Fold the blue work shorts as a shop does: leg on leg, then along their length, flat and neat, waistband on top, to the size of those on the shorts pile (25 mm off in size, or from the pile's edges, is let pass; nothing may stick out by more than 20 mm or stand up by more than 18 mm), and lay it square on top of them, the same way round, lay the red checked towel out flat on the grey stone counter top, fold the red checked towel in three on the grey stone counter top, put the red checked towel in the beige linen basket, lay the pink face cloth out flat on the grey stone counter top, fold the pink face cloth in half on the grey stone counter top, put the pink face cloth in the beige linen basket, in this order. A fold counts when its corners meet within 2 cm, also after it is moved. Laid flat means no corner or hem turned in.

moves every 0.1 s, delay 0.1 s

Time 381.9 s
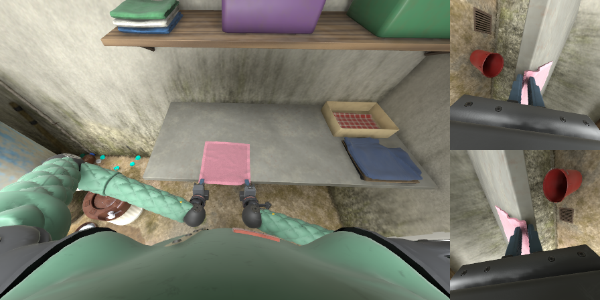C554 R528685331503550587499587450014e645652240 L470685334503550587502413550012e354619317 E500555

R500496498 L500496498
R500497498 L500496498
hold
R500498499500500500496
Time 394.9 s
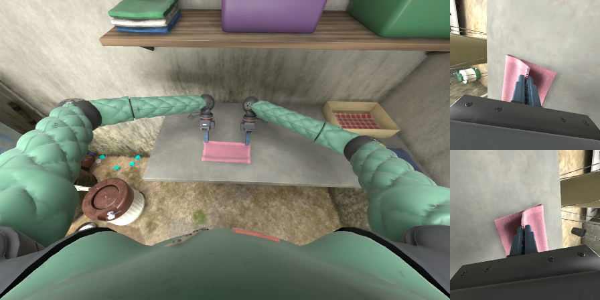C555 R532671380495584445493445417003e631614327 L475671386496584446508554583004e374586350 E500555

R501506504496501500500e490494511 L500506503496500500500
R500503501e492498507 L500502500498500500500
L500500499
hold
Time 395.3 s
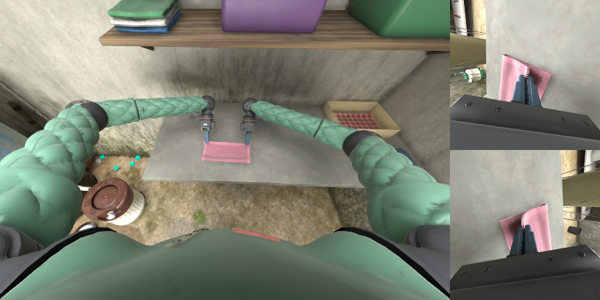C555 R533674382495581442492441419003e630610331 L475674387495581441507559581004e378589351 E500555

hold
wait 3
R499498499
hold
hold
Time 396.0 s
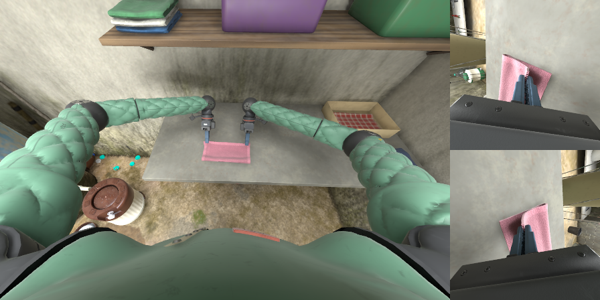C555 R532674382495581442492441419003e630610331 L475674388495581442507559581004e378589351 E500555

R499499499
hold
R500499500 L500499500
R501499501499500500500 L500499501
R501500502 L500500503499501500500
R501500502499500500500 L501501505
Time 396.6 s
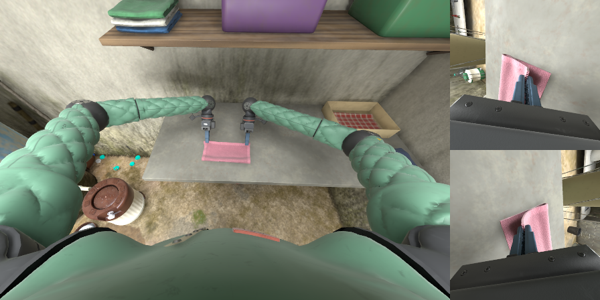C555 R533674383495581441492441420003e629610331 L475674388495581442507559581004e379589351 E500555

R501501503499500500500 L501502505499501500500
R501502503498501500500 L500502505498501501500
R501502503 L500502505
R501502503499500501500 L501502505499500500500
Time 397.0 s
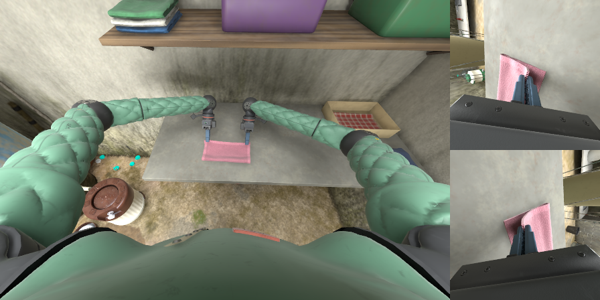C555 R533675384494579440492439421003e628611332 L475675391493579440508561579004e382590352 E500555

R501503503499500501500 L501503505
R501504502 L500504504e514503506
R500505502 L500505503
R500505501 L500505503
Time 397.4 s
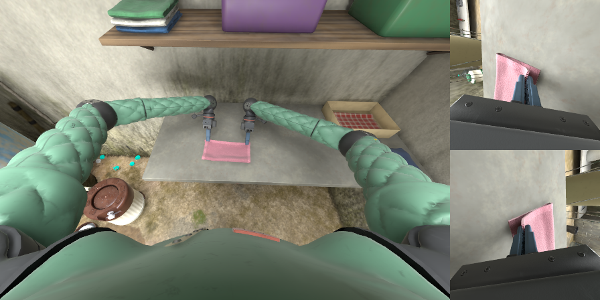C555 R534677386493579439492438422003e627611332 L476677393493579439508562578004e384590353 E500555

R500505501 L500505502
R500503501 L500503501
R500501500 L500501500
L500500499
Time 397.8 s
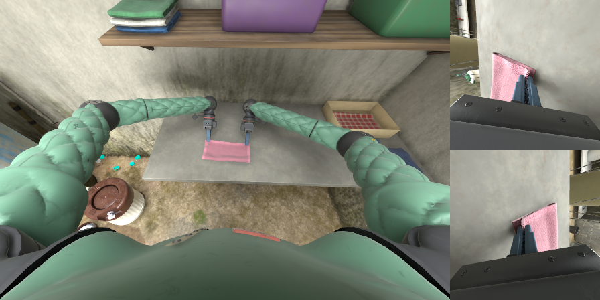C555 R534680387493579439492438422003e626612332 L476680394493579439508562578004e386591354 E500555

L500499499
R499499499
hold
R499499499500500499510 L500499499500501500506
R500498499500500499507
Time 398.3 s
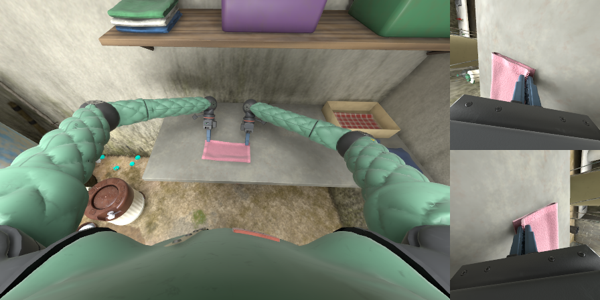C555 R534680387493579439492438422003e626612332 L476680394493579439508561578004e386591354 E500555

L500498499500500500500
L499498499
hold
hold
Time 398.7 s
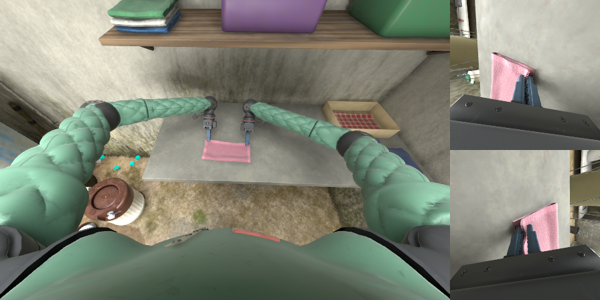C555 R534680387494579439492438422010e625612332 L476680394493579439509562578005e386591354 E500555

hold
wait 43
R499498498500500500506 L500498498500500500506
R499497496 L500497497
R500496496 L499496496
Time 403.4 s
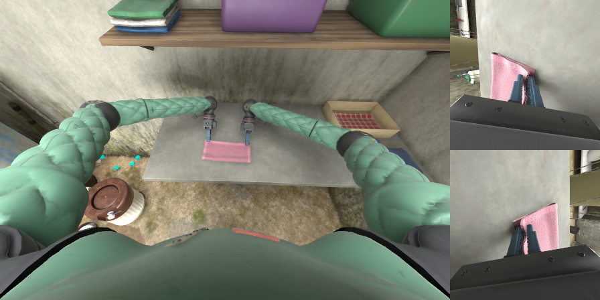C555 R534680387494579438492438422010e625612332 L476680394493579439509562578011e386591354 E500555

R500496496 L499496496
R500497500 L500497500
R500497507 L500497506
R501496512 L501496512
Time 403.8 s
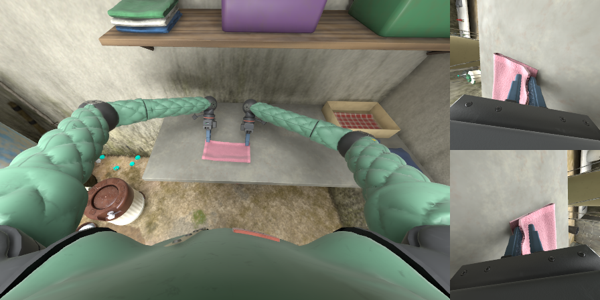C555 R534679386494579438492438422016e626612332 L476679394493579439509562578016e386591354 E500555

R501495514 L501495515
R501492514500500500506e489489513 L501491514500500500506
R500486512e492481516 L501486512
R501483508501501500508e496481513 L501484507502500500507
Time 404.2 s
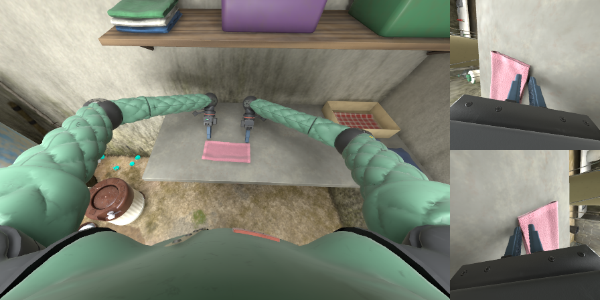C555 R534678391494578438492438422016e624610335 L476678399493579438509562578016e389590355 E500555

R500485502503501500500 L500485501503500500500
R500485496506500500505 L499485495506500499505
R499484491510500499500 L499485491510501499500e488489498
R498486487512501499506 L498487487512501499506
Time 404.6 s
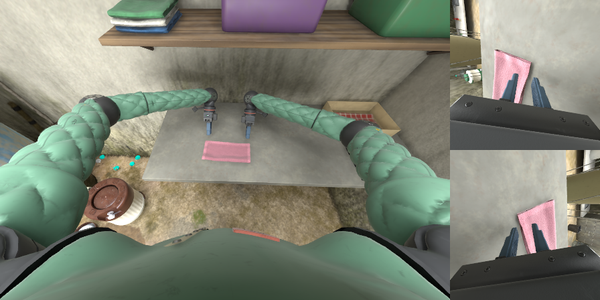C555 R534671393493581442491442419029e627603337 L477671401493581442509558581028e387587355 E500555

R497491482513501499500 L497491481512500499500
R496496478511500499504 L496496477511500499505
R496497477510500499500 L496497477510500498500
R496499476510500499505 L497499476510500498504
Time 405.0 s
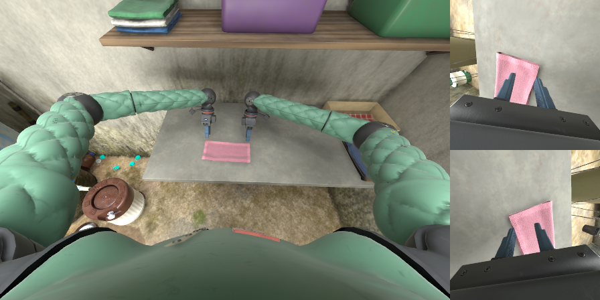C555 R533668387495590458490457410039e635601332 L476668394494591458511542590039e376582352 E500555

R497500476511500499500 L498500476511500499500e484498491
R498500476511500499504 L498500476511500499505e484497491
R498500477510500499500 L497500477511500499500
R498501477510500499504e508500493 L498501476510500499503
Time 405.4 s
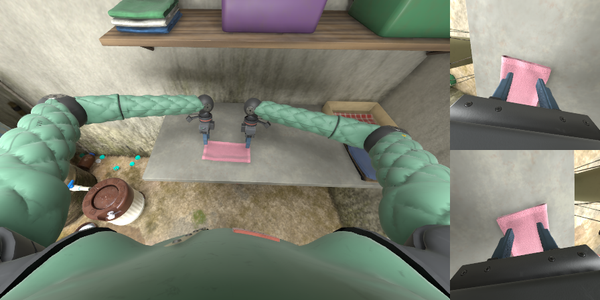C555 R532668377497596473489473404048e642601327 L475668384497596473512527596048e366580347 E500555

R497503476510500499500e507500493 L498502476510500499500
R498503477509500499503 L498503477509500499504
R498503477509500499500 L498504476508500499500
R498504476509500499504 L499504476508500499503
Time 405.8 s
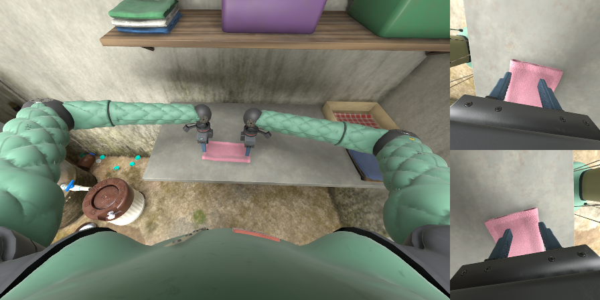C555 R531669368498599488489488401055e646601323 L473669375498599489512512599055e359581342 E500555

R499504475508500499500 L498504476509500499500
R499503480507500499500 L499503479507500499500
R499502484505500500500 L499503483505500499500
R499502489503500500500 L499502489503500500500
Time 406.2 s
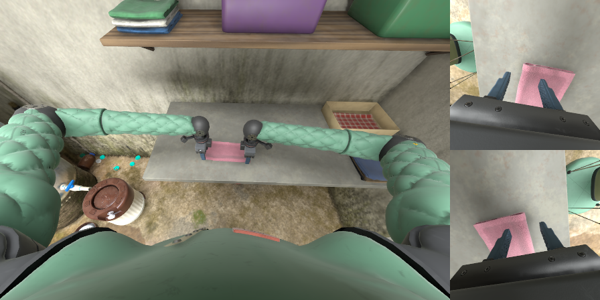C555 R530671358500600500488500401059e649603319 L473671365500600501512499599058e354583338 E500555

hold
hold
hold
L500498498
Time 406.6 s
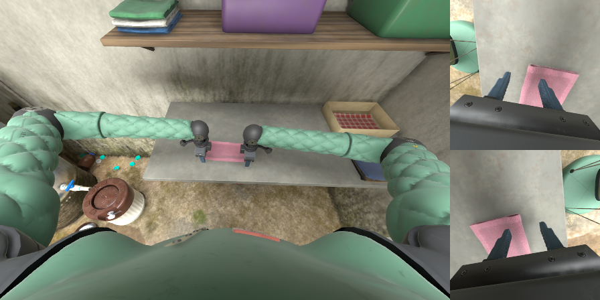C555 R530672356500600503488503401059e650604318 L472672363500600503512497599058e353584337 E500555

R500501500 L500501498
R499505503500499500500 L500506499500499500500
R499510505499499500500 L500510500499499500500
R500513503499499500500 L500512501499499500500e505505503
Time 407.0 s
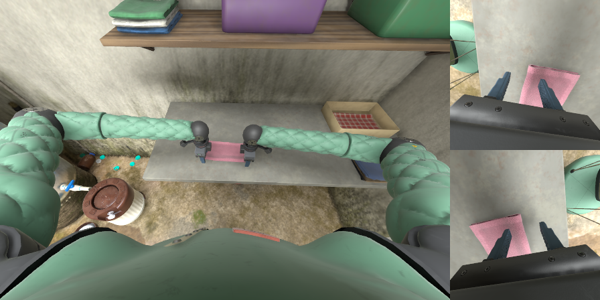C555 R530673357500600503489503401059e649604318 L473674363500600503511497599058e354585337 E500555

R500514500499499500500 L500514501e505505503
R500513499 L500513500
R500511499 L500511498
R500509498 L500509498
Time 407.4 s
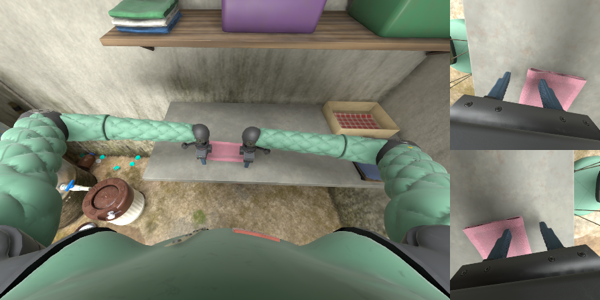C555 R530679358500600501490501401059e648607318 L473679363500600502511498599058e355586337 E500555

R500506499 L500506499
R500504500 L500504500
R500502498 L500502498
R500500496 L500500496500499499503
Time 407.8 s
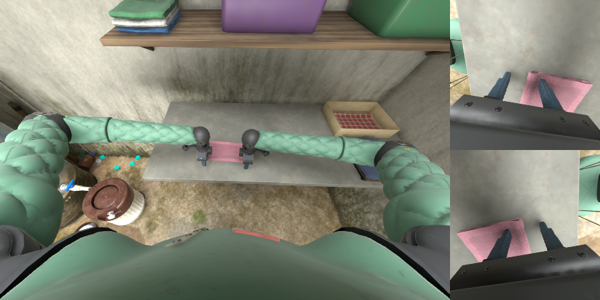C555 R530683358500600501490501401058e648608317 L473683363500600502511498599058e356588337 E500555

R500500494 L500499493
R500500491500499500500 L500499490
R500499488 L499500488
R500499486 L499500486
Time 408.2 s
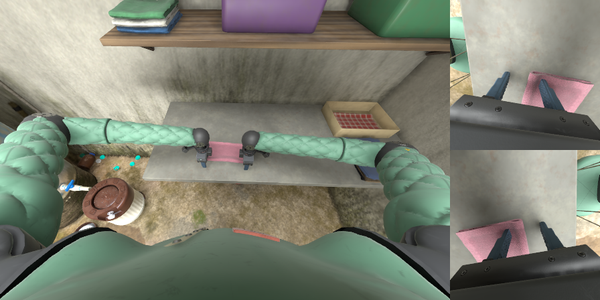C555 R530683356500600502490502400059e648608316 L473683361501600502510498600061e355589336 E500555

R500500486 L500499485
R500500486499499500500e500500500 L500499485499499501500
R500500488e500499501 L500500488
R500500491 L501500491
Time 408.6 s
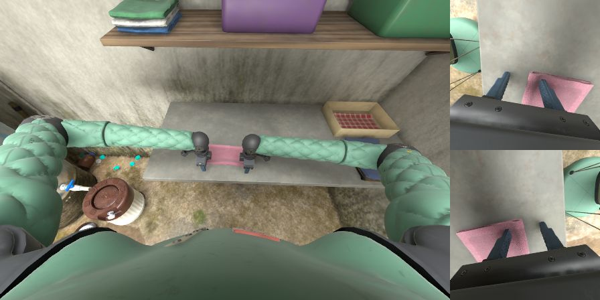C555 R530683351500600502491502400059e649609315 L472683356501600502509498600061e354590335 E500555

R500500494 L500499494
hold
hold
hold
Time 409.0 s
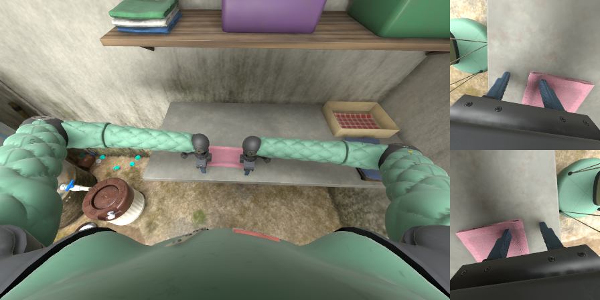C555 R530683349500600502492502400059e650608315 L472683353500600502509498600061e353591334 E500555

R500500496 L500500497
R500499494500499500500 L500500494500499500500
R500499491 L500499490
R500500489 L500499487
R500500487 L500500485500499500500e500502499
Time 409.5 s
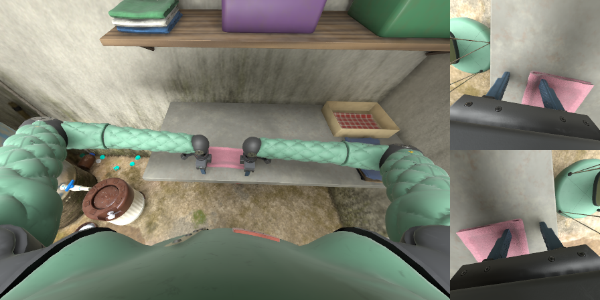C555 R530683347500600502493502400059e650609314 L472683351500600502508498600061e353591333 E500555

R500499485499499500500 L500500483e500502499
R500499485499498500500 L500499482499499500500e499503498
R500500485 L500499482499499500500e500504498
R500500485500499500500 L500500482e499504498
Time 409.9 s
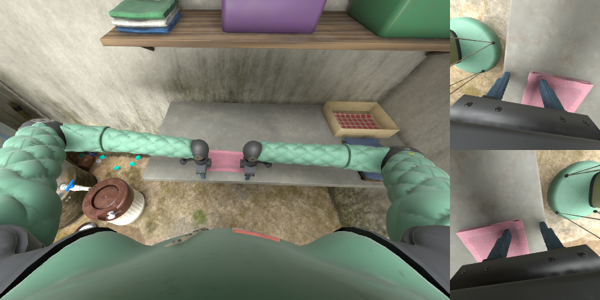C555 R530683341500600502494501400059e651609313 L472683345500600502507498600061e352592332 E500555

R500500485501499500500 L500500482501499500500e499504497
R500501487505499500500 L500501486505499499500
R500502488509500500500 L500502489509499499500
R500503490512500499500 L499503490512500500500
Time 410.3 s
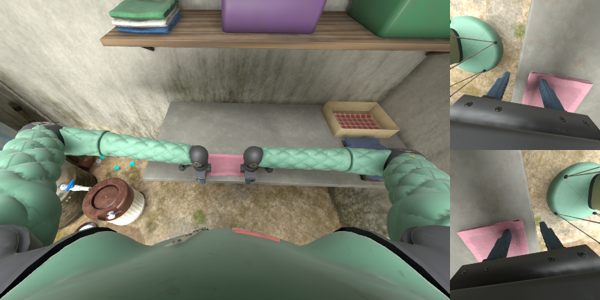C555 R530683336500600505495505400059e652611310 L472684338501600505505495600061e351594330 E500555

R500503491515500499500 L499504491515500500500
R499505492517500499500 L500504492517500500500
R500504492518500500500 L500504492518500500500
R500504493518500500500 L500504493518500499500
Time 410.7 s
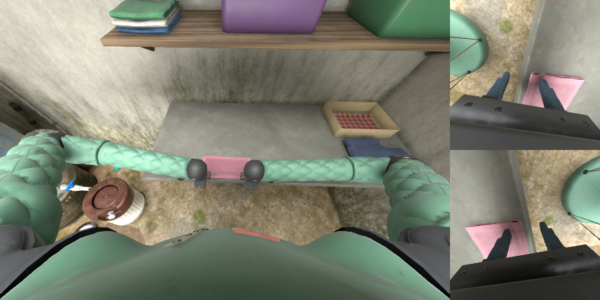C555 R530685332501596527496527404059e653615306 L472685335501596527505473596061e350600327 E500555

R500504494518500499500e497512492 L500504494518500499500e503516493
R499504495518500499500e496512493 L500504495518500500500e505516494
R500504495519500499500e496513491 L500504496519500499500e505518493
R500504495519500500500 L500504496519500499500
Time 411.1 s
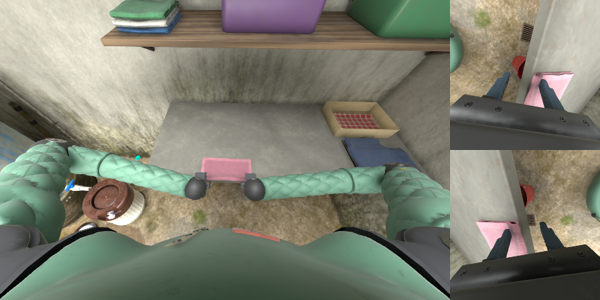C555 R530687330503586552496552415059e652620302 L472687333503585552505448585061e351607323 E500555

R500503496518500500500 L500503496518500500500
R500503497518500499500 L500502496518500500500
R500502498517500499500 L500502497517500499500
R500502499516500499500e494509496 L500502498516500499500e508512497
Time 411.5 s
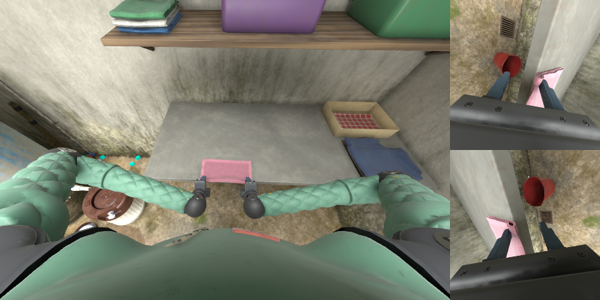C555 R530688329503571571496571429059e650626297 L472688332504570571504429570061e354615319 E500555

R500502500516500500500 L500502499515500500500
R500502499514500500500 L500501500514500500500
R500501499512500499500 L500501499512500499500e502513490
R500500499510500499500 L500500499510500499500e499514485
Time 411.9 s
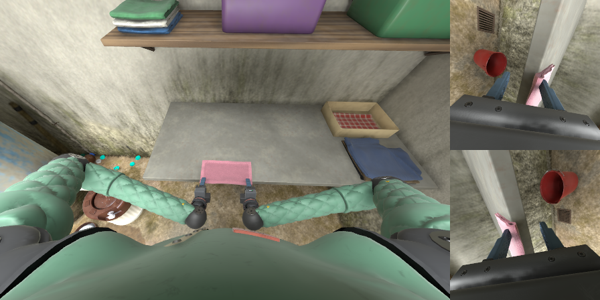C555 R530690329504549587497587451059e648631294 L472690332505549587503413549061e357621317 E500555

R500500499507500500500 L499500499508500500500e498511487
R500500500504500500500
hold
hold
